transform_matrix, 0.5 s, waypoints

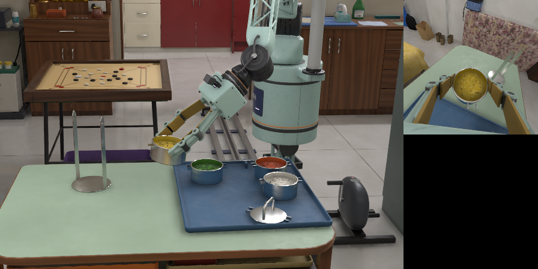R 681 783 191, 77 4 -64, 13 -99 8, 101. Base. Camera 996 2350 785, -24 -91 -34, -97 25 1
matrix: 0.630 0.126 0.767 0.681 0.145 -0.989 0.043 0.783 0.763 0.084 -0.641 0.191; gripper: 0.101
base: 0.000 0.000 0.000

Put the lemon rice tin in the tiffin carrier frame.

matrix: 0.636 -0.437 0.636 0.779 -0.278 -0.898 -0.340 0.683 0.720 0.039 -0.693 0.289; gripper: 0.092
